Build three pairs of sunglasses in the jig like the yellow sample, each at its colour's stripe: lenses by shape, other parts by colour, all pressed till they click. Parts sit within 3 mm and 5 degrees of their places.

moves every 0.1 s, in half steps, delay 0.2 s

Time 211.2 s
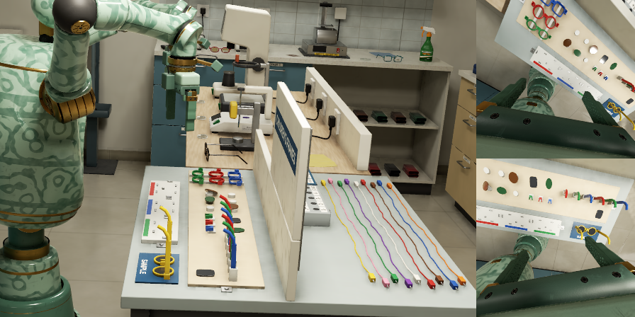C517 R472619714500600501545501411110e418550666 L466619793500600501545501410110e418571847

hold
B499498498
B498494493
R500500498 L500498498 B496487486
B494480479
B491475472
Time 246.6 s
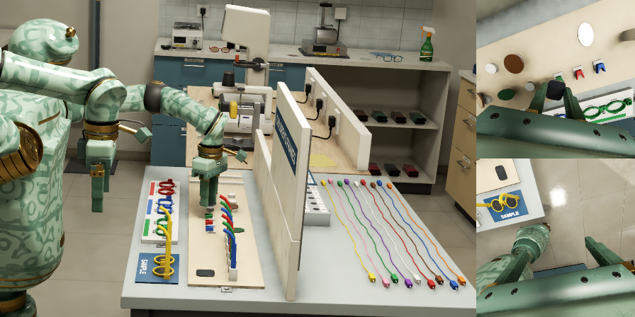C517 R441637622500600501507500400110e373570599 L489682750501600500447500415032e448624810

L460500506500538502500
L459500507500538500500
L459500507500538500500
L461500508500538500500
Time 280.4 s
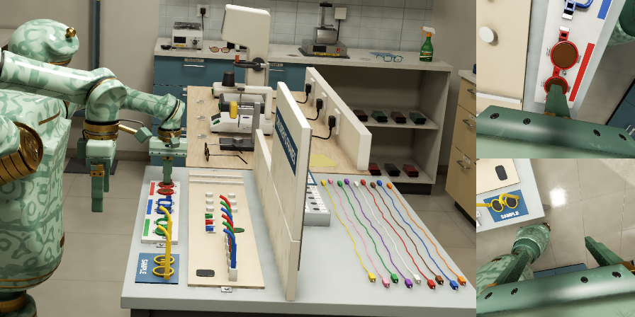C517 R441637622501600500507500400110e372570599 L459688810500600501400500495000e398631848

L500514500
L500518500
L500522500
L500522500
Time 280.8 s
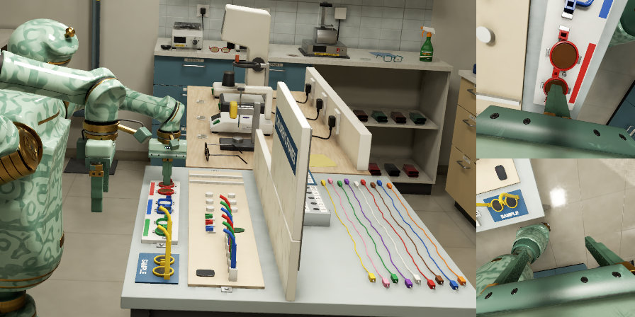C517 R441637621501600501507501400110e373570599 L459689809500600501400500495000e398631848

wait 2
L498498500
L500478498500498502538
L510466486500486500500
L518470471500472500500
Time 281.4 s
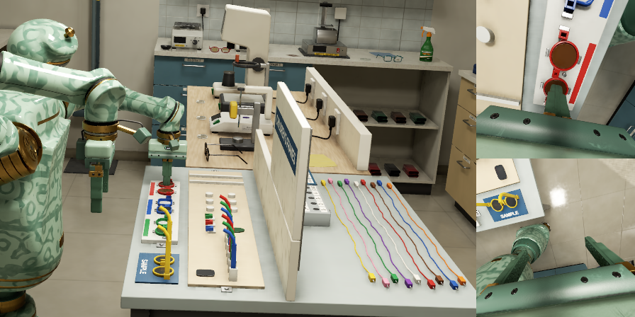C517 R441637622500600501507500400110e372570599 L459689809499600501400499495000e398631848

L529482453500464500500e552494484
L539492439500460500500
L544496430500460500500
L545498428500460500500
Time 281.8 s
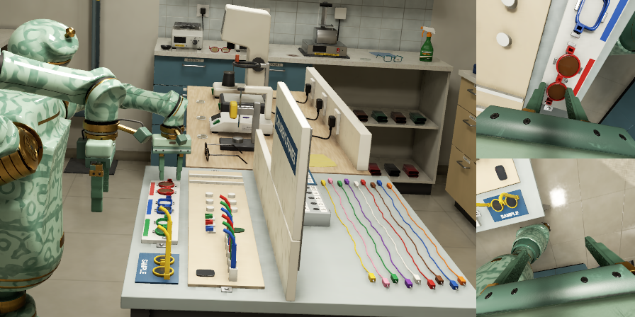C517 R441637622501600500507500400110e372570599 L463684802499600501403500475038e408630845

L545498428498460500500
L547498426498460498500
L547500426500460498500
L547498428500458500500
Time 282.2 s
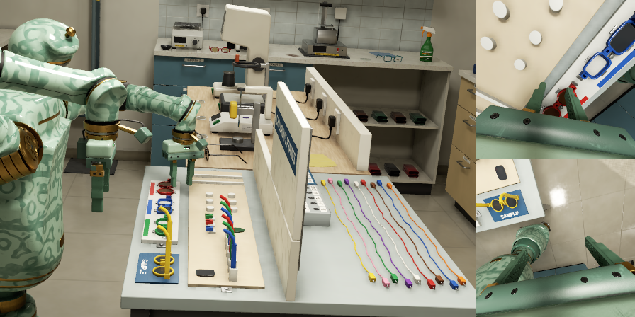C517 R441637622501600500507500400110e373570599 L472683789499600501413499451038e420630839

L545498428500460500500
L547498428500460498500
L545500428500460498500
L547498426498460498500
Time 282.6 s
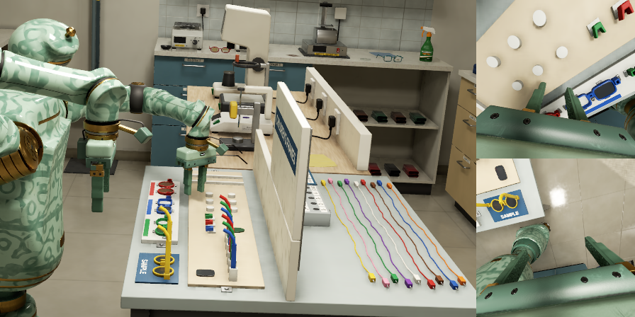C517 R441637622501600500507500400110e373570599 L482683774499600501431500428038e434629828

L545498428498460500500
L547498428500460500500
L547500428500460498500
L547500426500460498500
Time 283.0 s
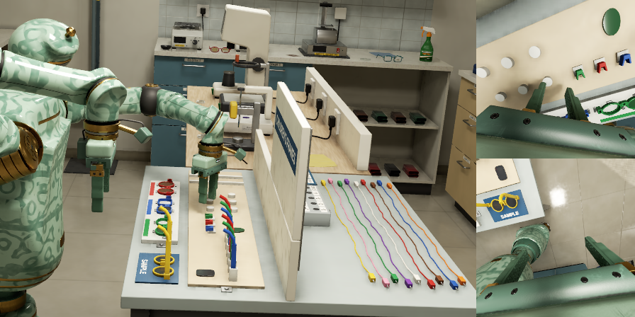C517 R441637622501600500507500400110e373570599 L493683757498600500458500409038e448626810

L545500428500460498500
L545500428500460498500
L544502432498460498500
L541506437498460498500
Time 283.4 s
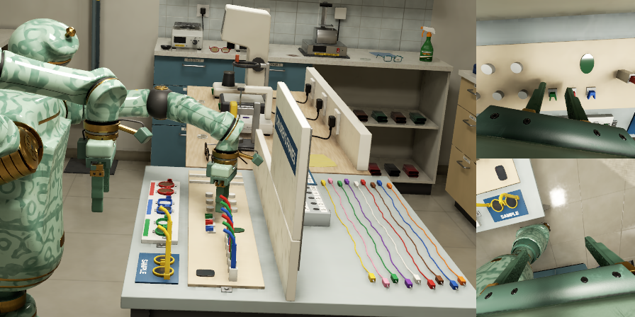C517 R441637622501600500507500400110e373570599 L503684742499600501485501401038e455625793

L531512453500466498500
L520516471500476498500
L510512488500488498500
L504504497
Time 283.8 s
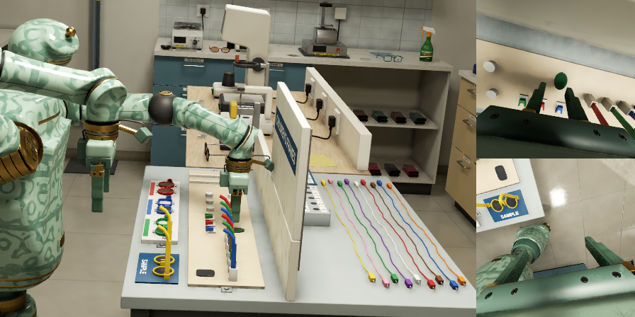C517 R441637621501600500507500400110e373570599 L510685730499600500511500401038e458625779

hold
hold
hold
hold
hold
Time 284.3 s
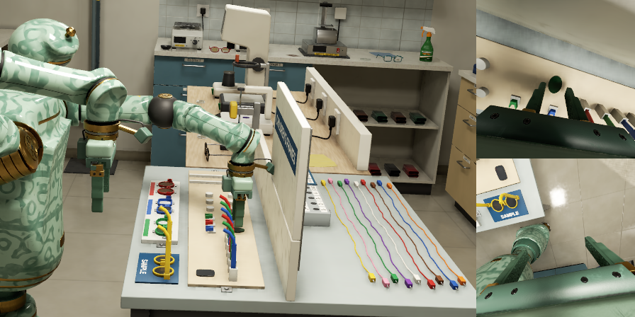C517 R441637622501600500507500400110e373570599 L511686730500600500515500401038e458626778

hold
hold
L500500502
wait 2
L498498500
hold
L498500500
L498510500
L498520502
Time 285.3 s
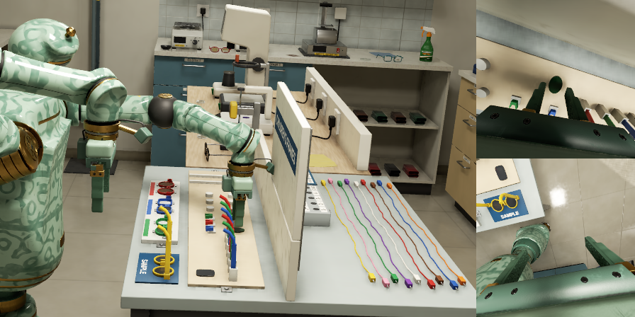C517 R441637622501600500507500400110e373570599 L511686730500600500515500401038e458626778

L500524502
L500520500
L498512498
hold
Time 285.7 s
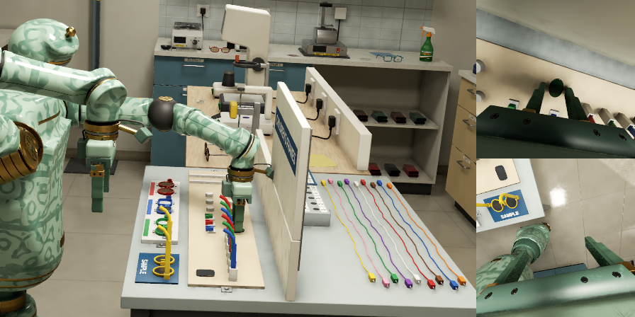C517 R441637622500600500507500400110e373570599 L511690730500600500514500401038e458628778

hold
L500500502
L500500502500500500487
L500500500
hold
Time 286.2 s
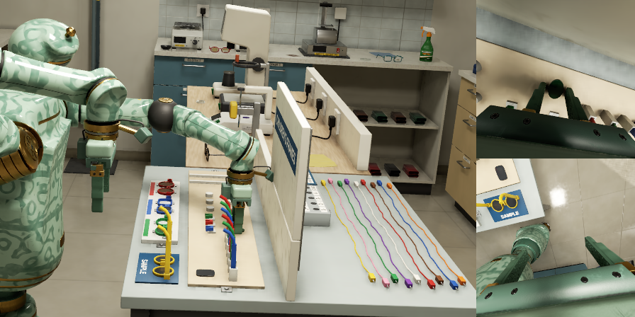C517 R441637622501600500507500400110e373570599 L511692730500600500515500401038e458629778

hold
L498498500500500498496
hold
hold
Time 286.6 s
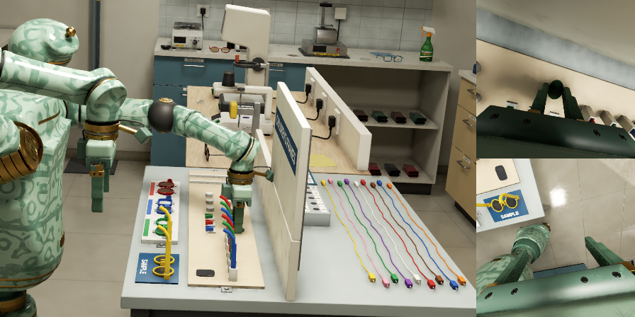C517 R441637622501600500507500400110e373570599 L511692730500600500515500401028e458629778

L500500500
hold
hold
L498490500
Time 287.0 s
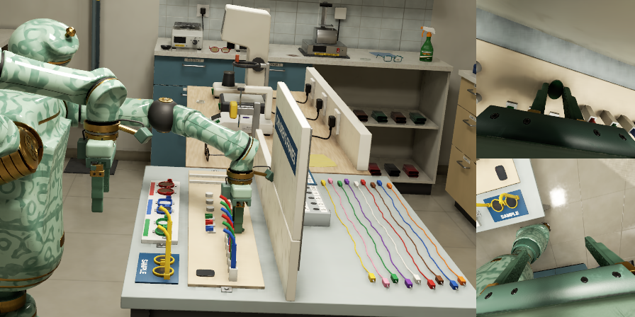C517 R441637622500600500507500400110e373570599 L511692730500600500515500401028e458629779

L498482500500502500500
L492468501500510500500
L484460501500522500500
L474464500500532500500
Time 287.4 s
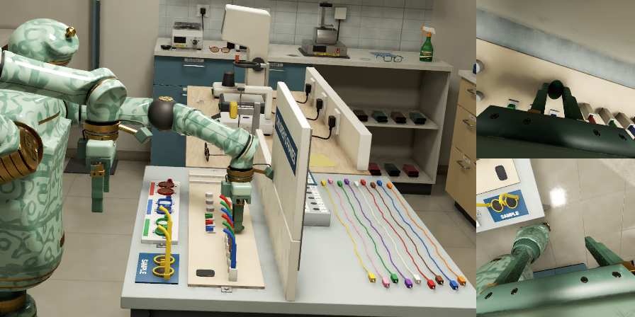C517 R441637622500600500507500400110e373570599 L511689730500600500513500401028e458628779

L466474501500538502500
L460482502500540502500
L458490503500540502500
L456496503500540500500
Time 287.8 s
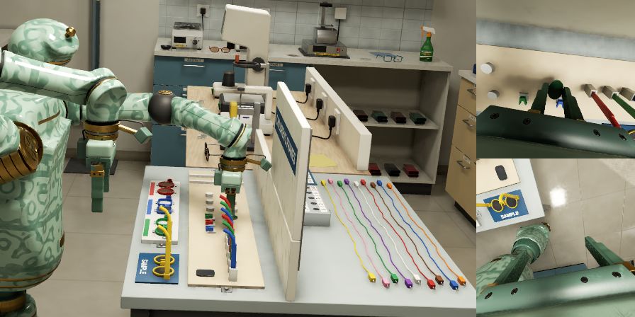C517 R441637622500600501507501400110e373570599 L504682730500600500486500401028e457624785

L454498503500542500500
L454498503500542500500
L456500503500540502500
L456500503500540502500
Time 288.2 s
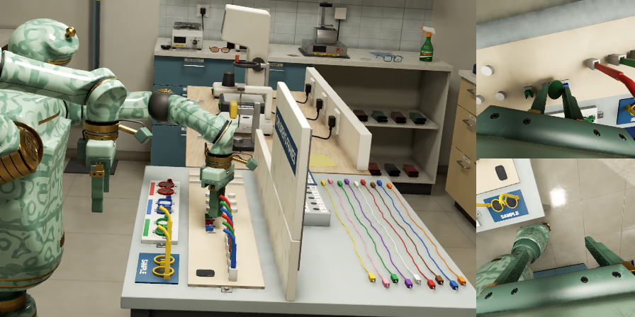C517 R441637622500600501507501400110e373570599 L495682731501600499458500409028e455625792

L456500503500540502500
L456500501500540500500
L456500503500540500500
L454500503500542500500
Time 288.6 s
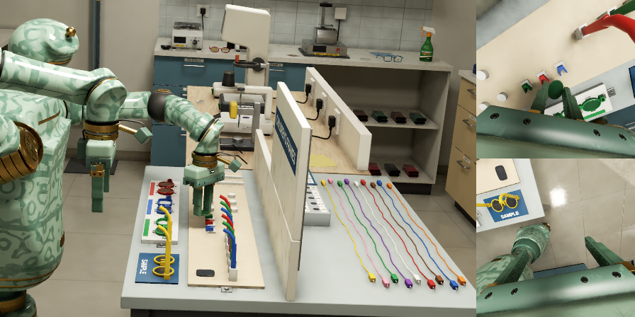C517 R441637622500600501507501400110e373570599 L486682731500600499434500425028e454626796

L454498503500542502500
L456500501500540502500
L456500501502540500500
L456502503502540500500
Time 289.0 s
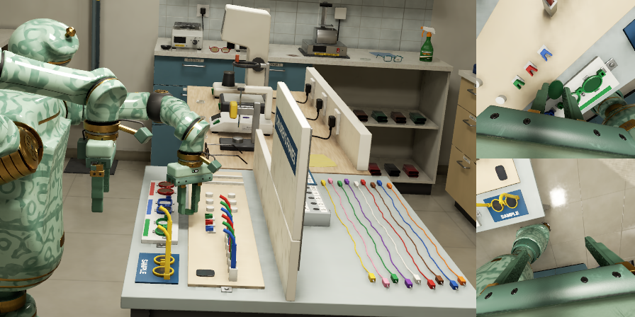C517 R441637622500600501507500400110e373570599 L477682731500600499414499448028e453628800

L458502503500540500500
L458504503500540502500
L462506502500538500500
L470510503500532500500
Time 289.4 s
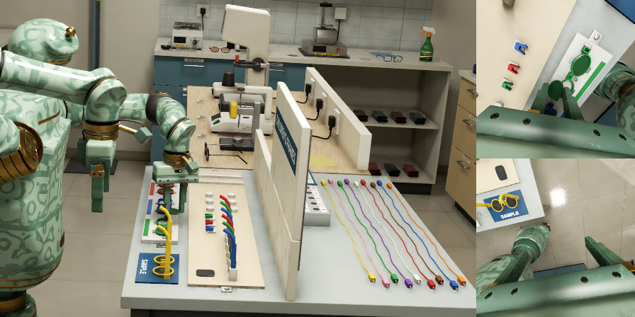C517 R441637622500600501507500400110e373570599 L469682732500600500404500472028e452629802

L480514501500524500500
L490510500500514502500
hold
hold
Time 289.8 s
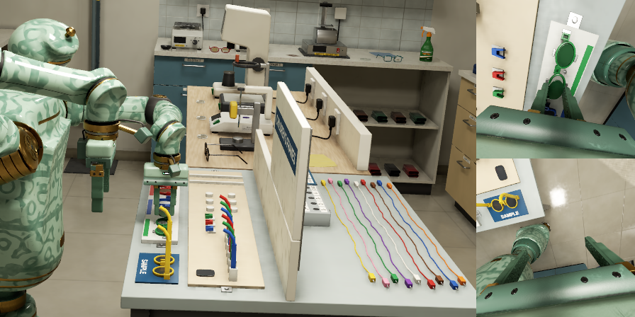C517 R441637622500600500507500400110e373570599 L464685732500600500400500493028e451632803

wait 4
L498510500500502498500
L496520501
L498522502e498524500
L500516502
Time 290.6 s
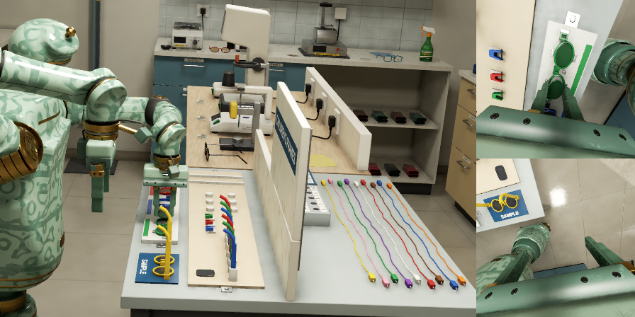C517 R441637622501600500507500400110e373570599 L463686732500600500400500494028e451634803

L500510500
hold
hold
hold
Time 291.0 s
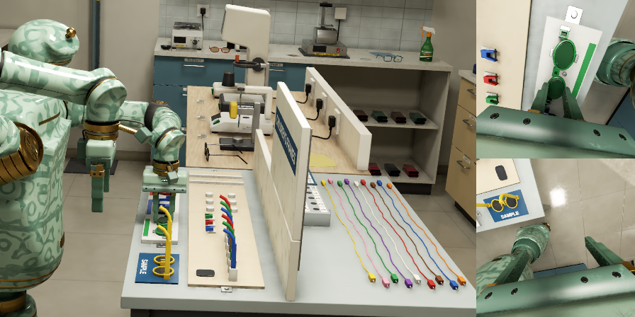C517 R441637622501600500507500400110e372570599 L463689732500600500400500494028e451636803

L498502500500500500510
L498502500500500500505
hold
hold
hold
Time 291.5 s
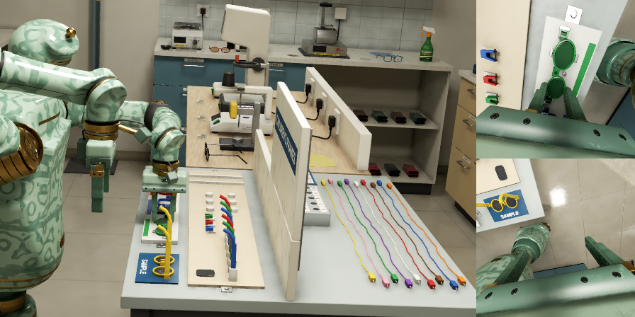C517 R441637622500600500507500400110e372570599 L463689732500600500400500494033e451636803

hold
L500496500
L500490498500500500467
L500490498
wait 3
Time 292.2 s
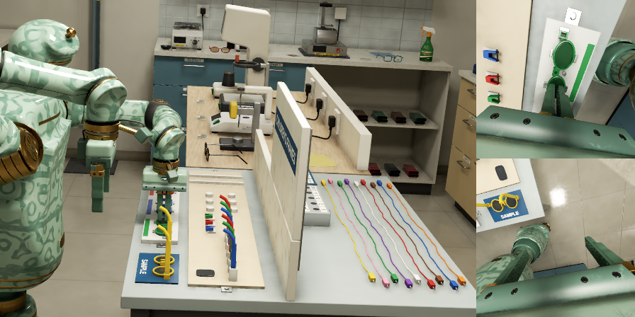C517 R441637622500600500507500400110e372570599 L463688732500600500400500494000e451635803

hold
L498504500
L500508500
L500512500
L500514500
L498516500
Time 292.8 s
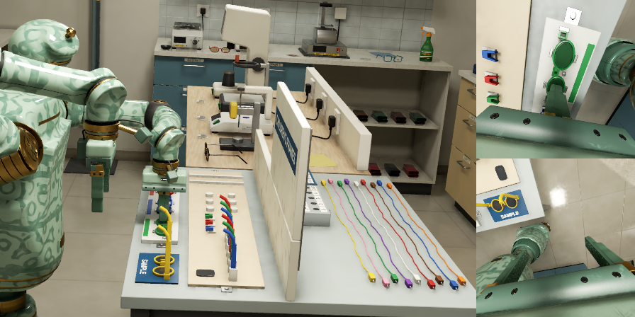C517 R441637622501600500507500400110e372570599 L463688732500600500400500494000e451636803

L498522500
hold
hold
L498498500
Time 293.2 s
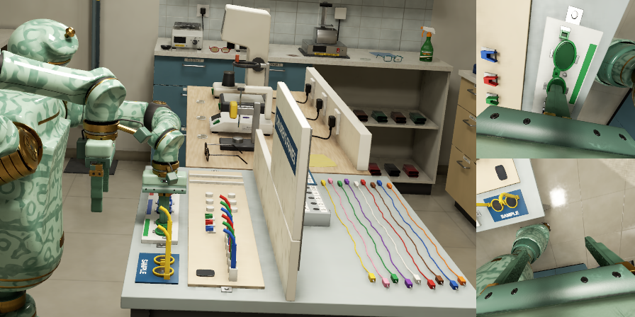C517 R441637622501600500507500400110e373570599 L464689732501600500400501494000e451637803

L500472502
L514442502
L533428501
L563446500e506474487
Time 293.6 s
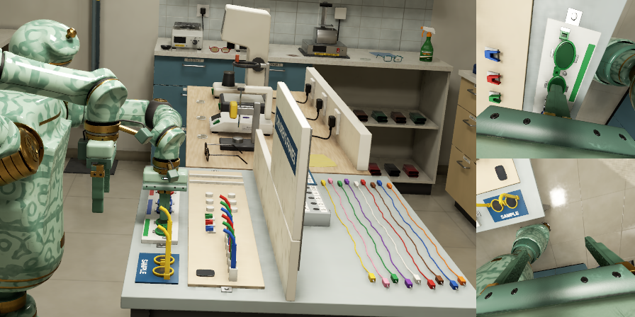C517 R441637622500600501507500400110e372570599 L464686732500600500400500494000e451635803

L585474501
L582498503
L563506504500500498500
L535506503
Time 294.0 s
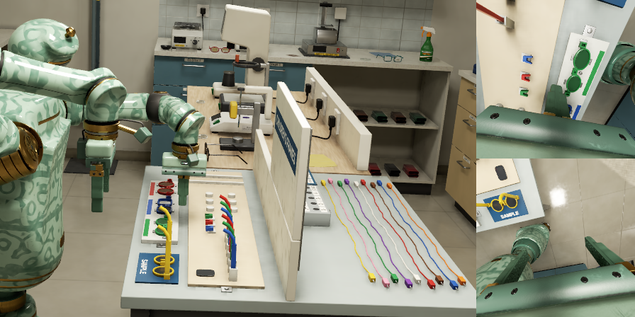C517 R441637622501600500507500400110e372570599 L478677732500600500400500494000e453629801

L512502500
hold
hold
B500498500
B500491500
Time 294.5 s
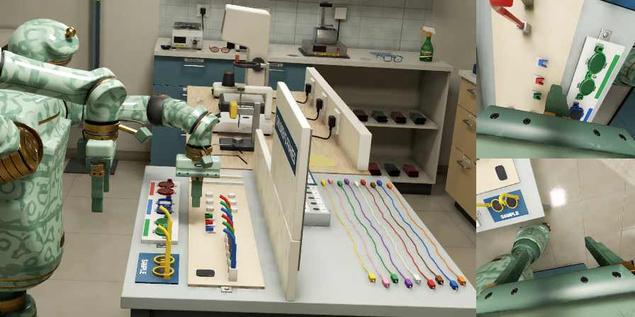C517 R441637622501600500507500400110e372570599 L484678733500600500400500494000e454630798

B500481500
B500471500
B500462500
B500456500
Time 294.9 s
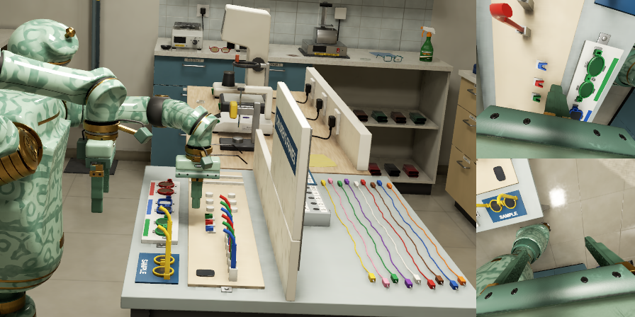C517 R441637619501600500507500400110e373570595 L484678730500600500400500494000e454630794

B500451500
B500448500
B500447500
B500449500
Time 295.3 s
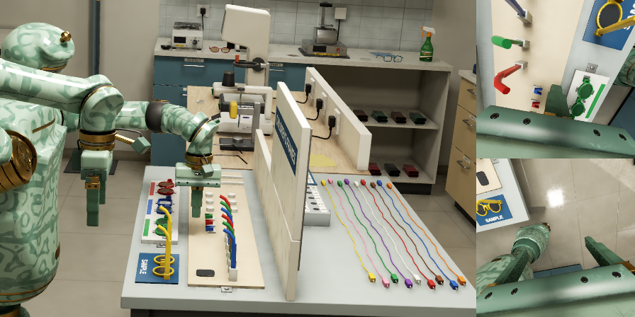C517 R442637598501600500507500400110e374570572 L485678709500600500400500494000e455630771

B500452500
B500459500
B500466500
B500475499
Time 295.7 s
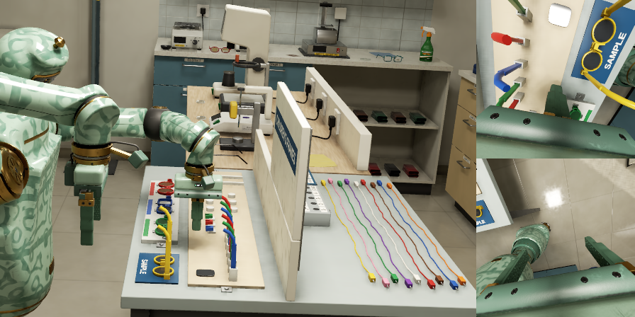C517 R444637577500600501507501400110e375570552 L487678688500600500400500494000e456630752

B500486499
hold
hold
hold
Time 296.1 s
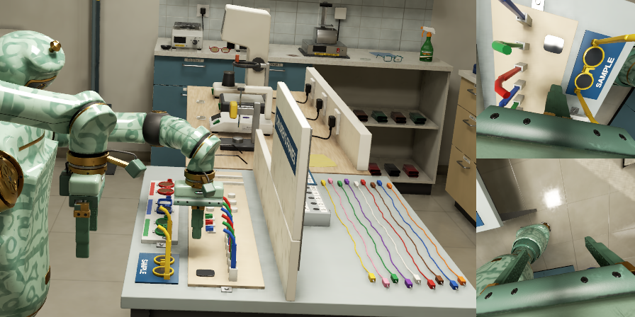C517 R444637568500600501507501400110e375570545 L487678679500600500400500494000e457630745

hold
hold
hold
hold
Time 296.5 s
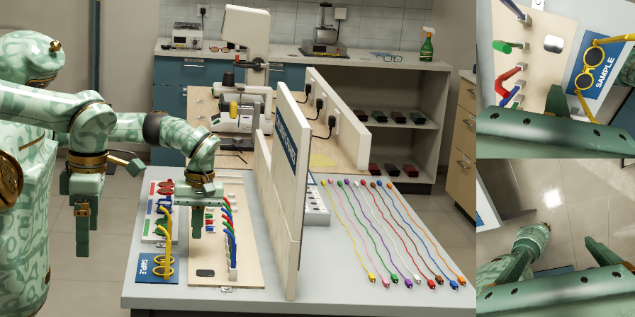C517 R444637568501600501507500400110e375570546 L487678679500600500400500494000e457630745

L500500498500510498540
L501498492500522498540
L502498488501532496529
L504500487501538496500
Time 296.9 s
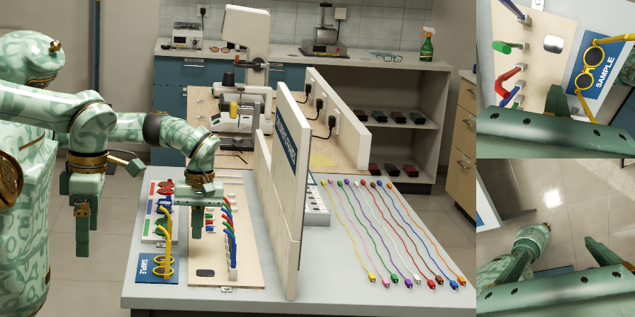C517 R444637569501600500507500400110e375570546 L487678679501600500400501497013e457630745

L506500485501540496500
L505500483501540496500
L505498483503540493500
L504498485503538493500
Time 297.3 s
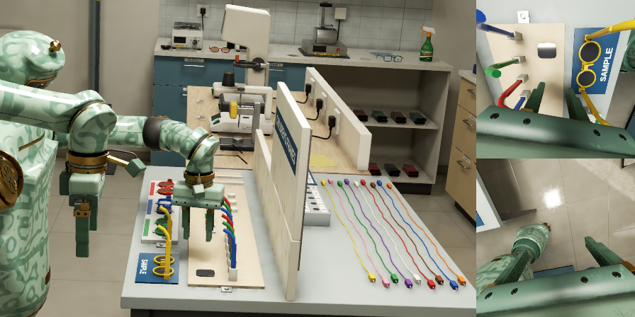C517 R444637569501600500507500400110e375570546 L488678677503600500403503522042e458632742

L503498483501538494500
L505500483501538496500
L505500483503540495500
L505500483503538495500e503518479
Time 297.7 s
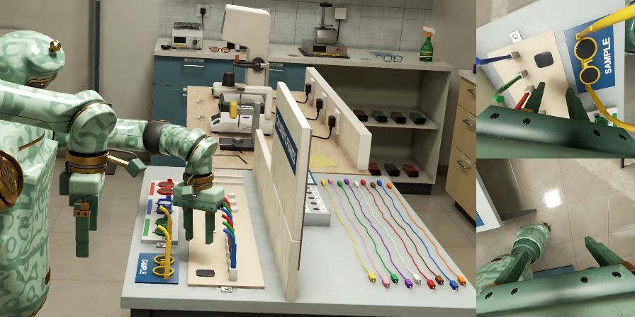C517 R444637568501600500507500400110e375570546 L489678673507600500413506549042e458635739

L505500483505538495500e501520480
L503500483505538495500
L505500483503538493500
L505502483503538495500
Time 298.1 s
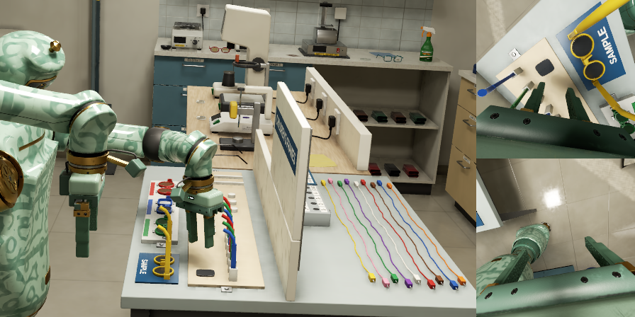C517 R444637568501600500507500400110e375570546 L491678669510599501433506574042e459639734

L506504485505540495500
L503506483505540495500
L503508483505538495500
L506508485505538495500
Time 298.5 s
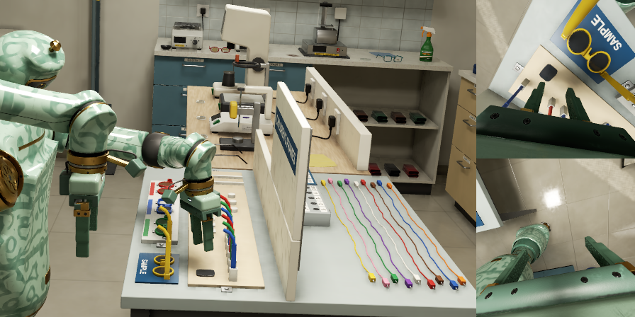C517 R444637568500600500507500400110e375570546 L492678666513599501453506588042e459641731

L504514485507538495500
L504520485507536495500
L504526487505530495500e491538483
L503530491503522495500
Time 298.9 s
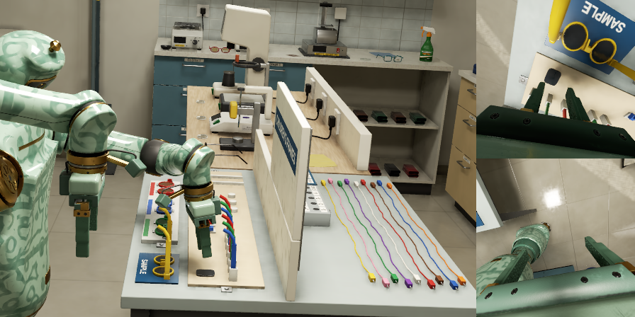C517 R444637568501600500507500400110e375570546 L493680663516599501480503598042e458645727

L500522498502512498500
hold
hold
hold
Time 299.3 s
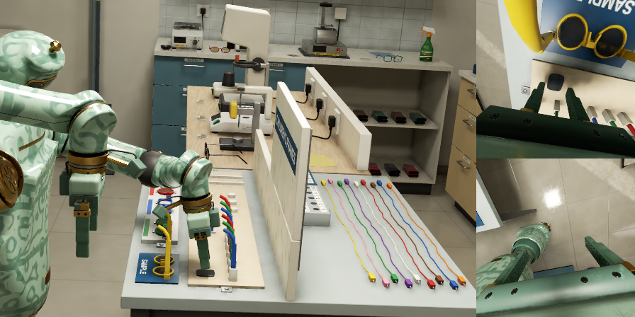C517 R444637568500600500507500400110e375570546 L494686661519598501497500600042e457652725

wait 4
L502510500500498500500
L504522497500496500500
L502526498
L502520500
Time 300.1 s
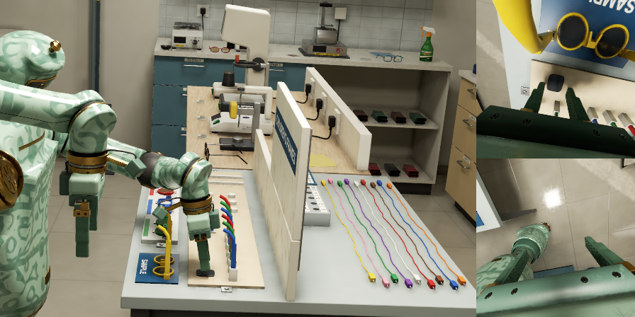C517 R444637568501600500507500400110e375570546 L494688661519598501495500600042e456653724

L502510502
L500506500
hold
hold
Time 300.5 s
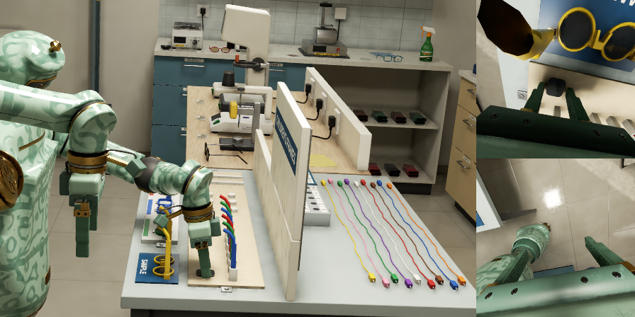C517 R444637568501600500507500400110e375570546 L494691661519598501495500600042e456655724

L500500500500500500488
hold
hold
L498500500500500498496
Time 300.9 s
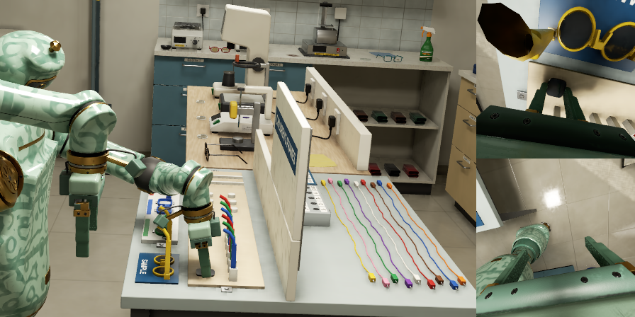C517 R444637569501600500507500400110e375570546 L494691661519598501495500600032e456655724

hold
hold
hold
L498492500
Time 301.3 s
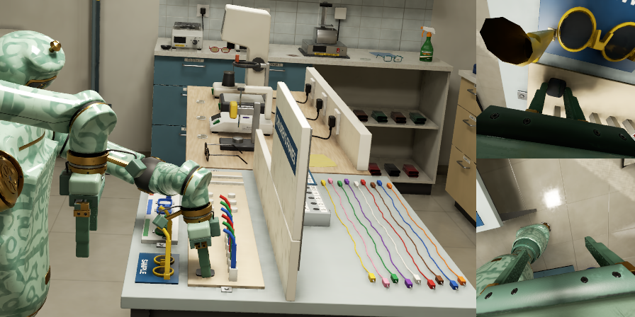C517 R444637568501600500507500400110e375570546 L494691661520598501495500600032e456655724

L496482503498498502500
L494464513498490502500
L490452528498480502500
L482458555499470504500
L476474581499464504500
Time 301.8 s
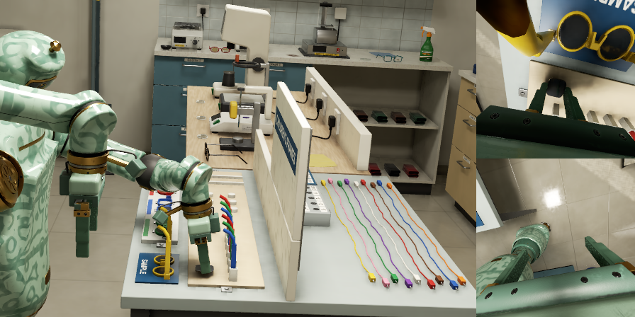C517 R444637568500600501507500400110e375570546 L493686662519598501490501600032e457650727

L471488596499462504500e486476589
L470496602499460506500e478482591
L468498604501460506500e470482592
L468500604501460506500
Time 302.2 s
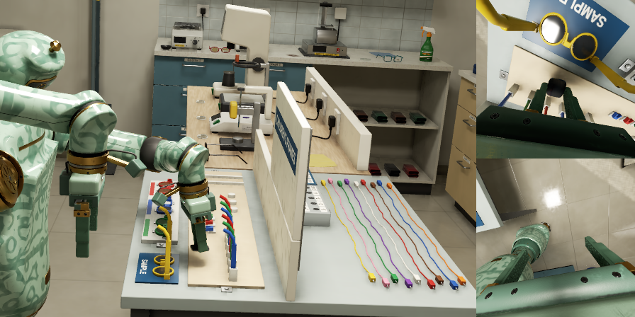C517 R444637569501600501507501400110e375570546 L488681679517599504466502594032e455644745

L468500604501460504500
L468500606501460504500
L470500604501460504500
L470500604503460504500
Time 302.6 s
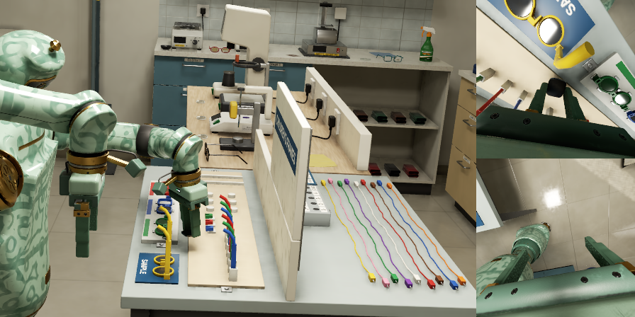C517 R444637568500600501507501400110e375570545 L482681700512599508440501580032e446640763

L470500604502460502500
L468500606502460502500e432488568
L468500606502460502500e427492562
L468500604502460502500
